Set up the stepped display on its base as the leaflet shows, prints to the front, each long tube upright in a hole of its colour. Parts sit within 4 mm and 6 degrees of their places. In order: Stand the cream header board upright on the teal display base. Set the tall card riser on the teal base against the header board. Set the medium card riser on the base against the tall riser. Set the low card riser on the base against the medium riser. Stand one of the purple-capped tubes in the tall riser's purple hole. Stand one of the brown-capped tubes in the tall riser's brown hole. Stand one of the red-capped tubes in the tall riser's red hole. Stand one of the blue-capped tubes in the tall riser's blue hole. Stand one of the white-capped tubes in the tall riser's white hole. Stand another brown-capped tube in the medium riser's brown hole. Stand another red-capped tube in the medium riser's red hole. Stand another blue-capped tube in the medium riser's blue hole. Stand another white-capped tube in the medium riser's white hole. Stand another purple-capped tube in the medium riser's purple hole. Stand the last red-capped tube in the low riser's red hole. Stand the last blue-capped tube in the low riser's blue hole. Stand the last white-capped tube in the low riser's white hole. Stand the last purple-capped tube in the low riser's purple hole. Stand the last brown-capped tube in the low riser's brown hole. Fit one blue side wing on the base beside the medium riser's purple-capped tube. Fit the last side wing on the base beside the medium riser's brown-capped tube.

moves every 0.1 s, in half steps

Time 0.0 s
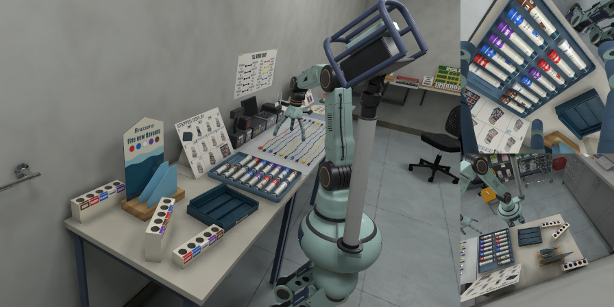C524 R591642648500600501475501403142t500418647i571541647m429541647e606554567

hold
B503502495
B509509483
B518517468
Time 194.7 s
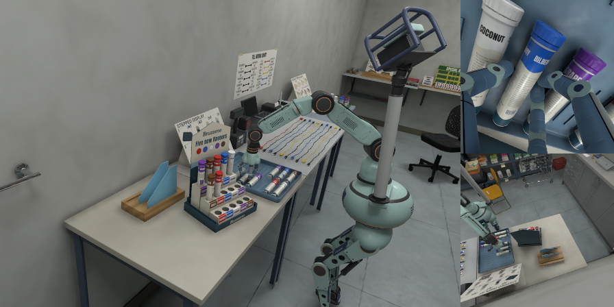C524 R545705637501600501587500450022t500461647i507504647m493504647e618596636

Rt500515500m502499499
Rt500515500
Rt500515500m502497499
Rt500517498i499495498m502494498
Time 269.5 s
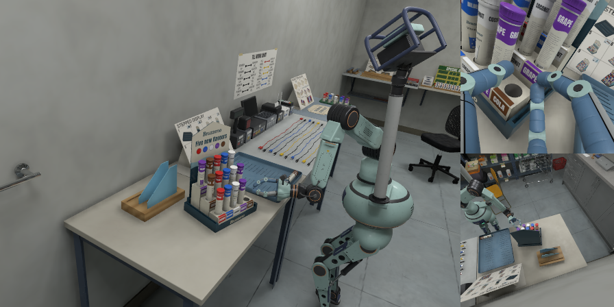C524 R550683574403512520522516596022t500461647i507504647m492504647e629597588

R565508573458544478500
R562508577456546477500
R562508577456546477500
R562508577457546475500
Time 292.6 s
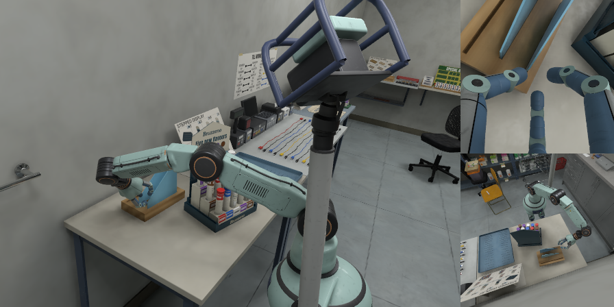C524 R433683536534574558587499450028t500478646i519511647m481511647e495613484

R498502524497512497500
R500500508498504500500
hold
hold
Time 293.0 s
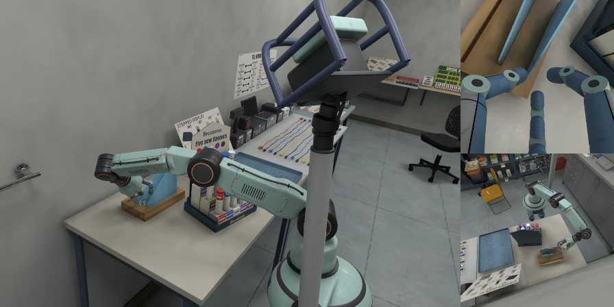C524 R433683538537574556585498447028t500478646i519511647m481511647e494619487

R501506502
R504512507
R509520513
R513526515
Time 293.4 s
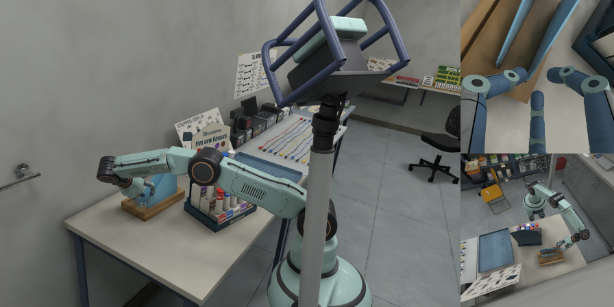C524 R435686540537574556585498447028t500478646i519511647m481511647e494619487

R514528518
R514528520
R510522519
R505514514
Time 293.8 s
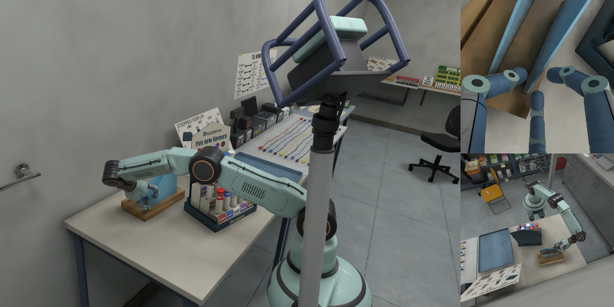C524 R437691544537574556585498447028t500478646i519511647m481511647e495619490

R502508507
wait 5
R500500498
hold
hold
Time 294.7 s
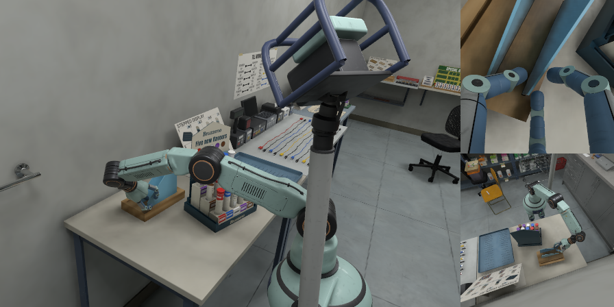C524 R437692544536574556585498447028t500478646i519511647m481511647e495619490

hold
Rt500505500i496497500m505497500
hold
Rt500505500i496497500
Rt500505500i495498500m505497500
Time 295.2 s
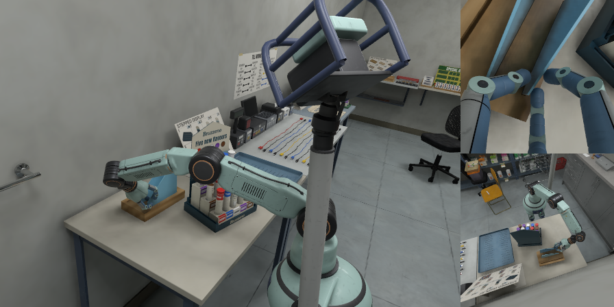C524 R437692544536574556585498447018t500483647i515508647m486508647e495619490

Rt500505500i495498500m505497500
Rt500505500i495498500m505497500
Rt500505500i495497500m505497500
Rt500505500i495497500m505497500
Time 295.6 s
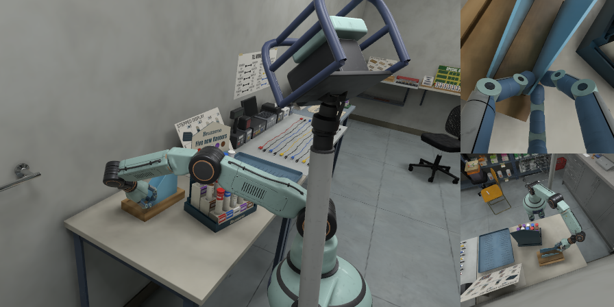C524 R437692544536574556585498447006t500489647i510506647m491506647e495619490

Rt500501500i495497500m505497500
Rt500499499i494496499m501499499
Rt500506497i493495496m507495495
Rt500516492i485491489m516490488
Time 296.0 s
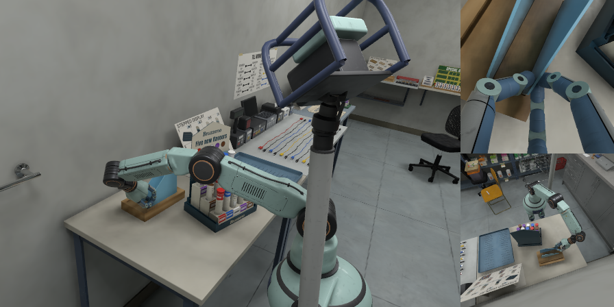C524 R437692544536574556585498447002t500489647i506504647m493504647e495619490

Rt500523487i478486481m525485480
Rt500522486i477485480m526485479
Rt500521487m525484480
Rm525485480
hold
Ri477485480
hold
R500496500
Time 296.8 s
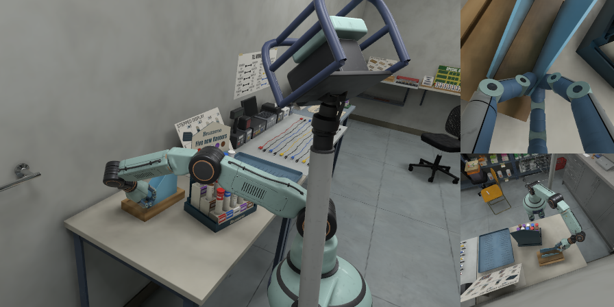C524 R437692544536574556585498447000t500491646i505504646m494504646e495619490

R500490498502500500500
R502478499501500502500
R502464499503500505500
R502456499503500505500
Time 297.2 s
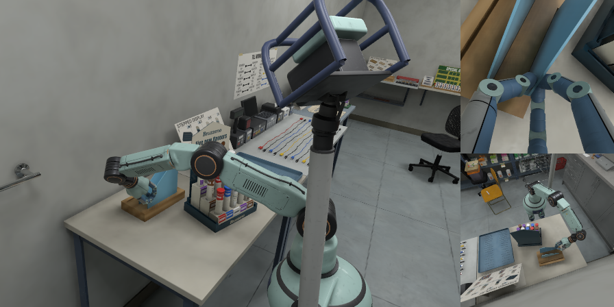C524 R438686544535574557585501447000t500491646i505504646m494504646e496614490

R500452498
R500450492498504501500
R499448479493510504500
R496446464488518507500
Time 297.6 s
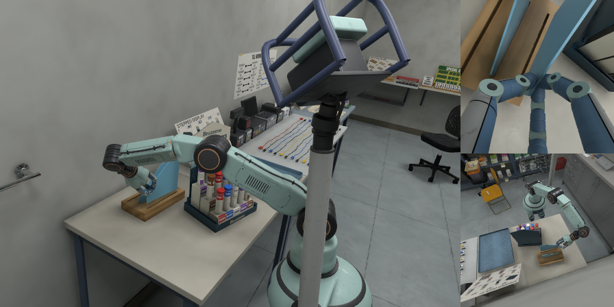C524 R438675540535577553582502443000t500491646i505504646m495504646e498608489

R495444452483524510500
R494444447481526512500
R495442445478528513500
R497444444478530513500
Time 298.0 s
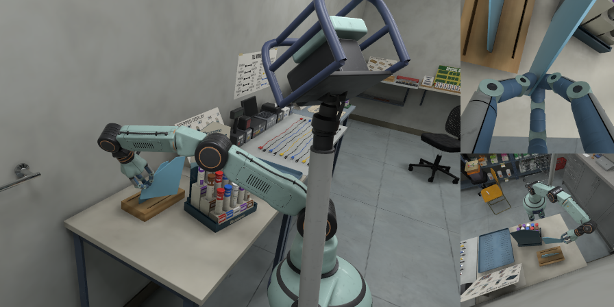C524 R437662528536587533569499428000t500491646i505504646m495504646e499606488

R499446446479530511500
R503450451479530511500
R508456459479532509500
R514462468481532510500
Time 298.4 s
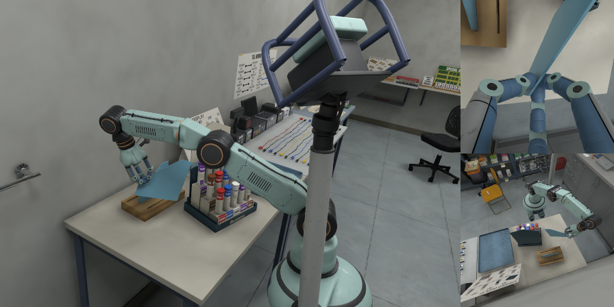C524 R438652517533594512551492415000t500491646i505504646m495504646e500604489

R520468476484534508500
R528474484484534506500
R532480493484534506500
R536486503486534505500
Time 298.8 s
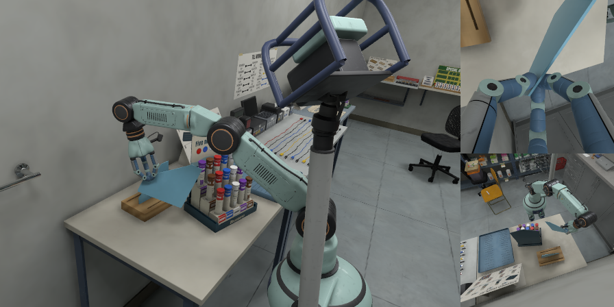C524 R444647514529596493529484406000t500491646i505504646m495504646e507593492

R541490510489536503500
R544494513489536503500
R546494513488536505500
R546494513489536503500
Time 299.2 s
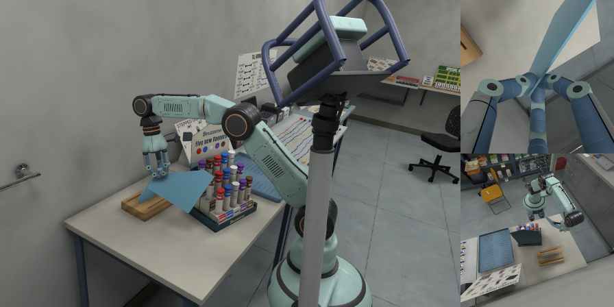C524 R453646516522595478503477403000t500491646i505504646m495504646e518582496

R546494513487536503500
R546496513489536503500
R546494513489536503500
R546494513489536503500
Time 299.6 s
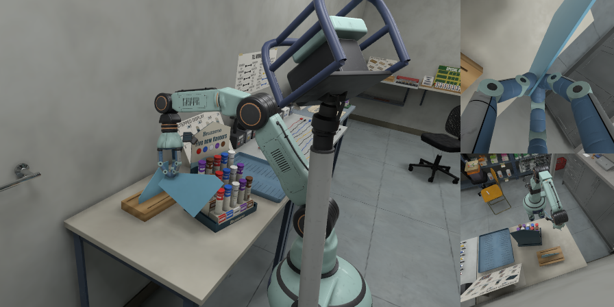C524 R463645519511593465477468408000t500491646i505504646m495504646e529573498

R546494513489534503500
R546494513489536503500
R546496513489536503500
R548496514489536503500
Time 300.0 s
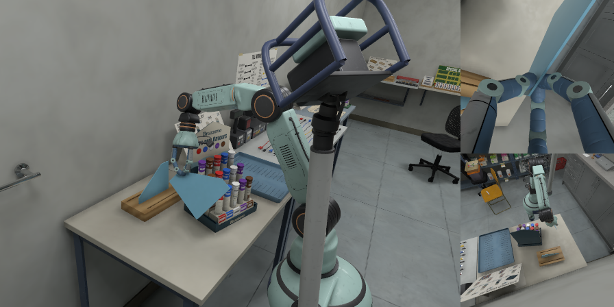C524 R473644522497589455455459421000t500491646i505504646m495504646e539566498

R546494513489534502500
R547494511489534502500
R547496511489534503500
R545496511489534503500
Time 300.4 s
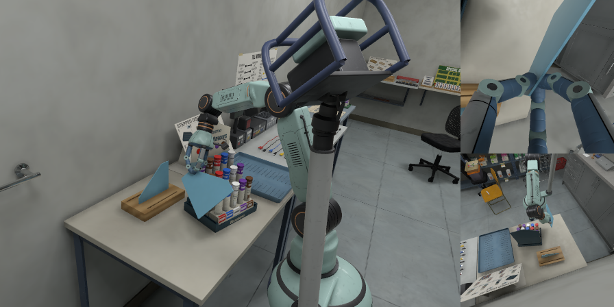C524 R483643524483585451437452439000t500491646i505504646m495504646e549561497

R545496511489536503500
R547494511489536503500
R547494511489534502500
R537496509492526500500
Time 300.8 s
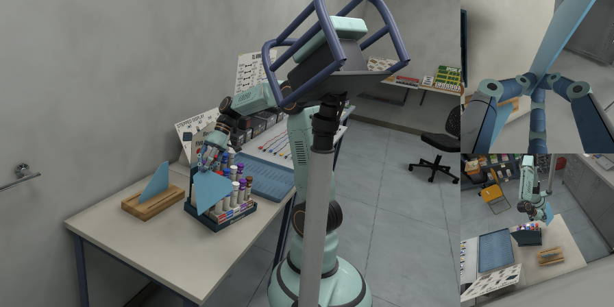C524 R492641527467580450425446462000t500491646i505504646m495504646e557557493

R516500504496512501500
R501500502
hold
R500500500
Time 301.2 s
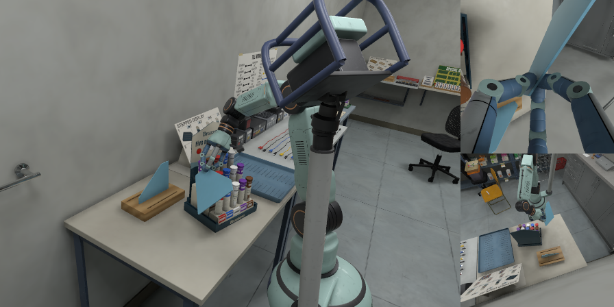C524 R493641528465580450424445465000t500491646i505504646m495504646e559556493

R512500501498508500500
R530498505493522502500
R543494510489532503500
R548494514487536503500
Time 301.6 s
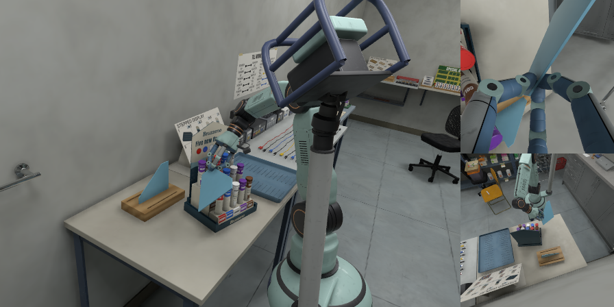C524 R500640529456576453420442482000t500491646i505504646m495504646e562555490

R550496516489536502500
R551496520489536502500
R550496524487534501500
R553496529488534499500
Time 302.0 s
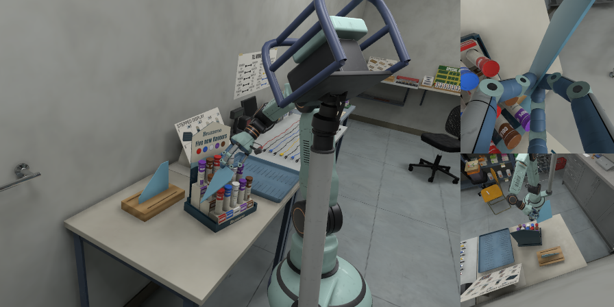C524 R511639535442571460420441510000t500491646i505504646m495504646e567553487

R556496534488534499500
R557496538488534499500
R557496545486536497500
R559498547486536497500
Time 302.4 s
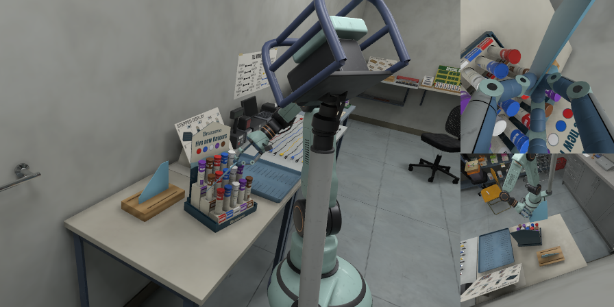C524 R523638544434569470426444537000t500491646i505504646m495504646e570553488

R561498547486534497500
R560496549486534497500
R560496549486534497500
R559496547488534497500
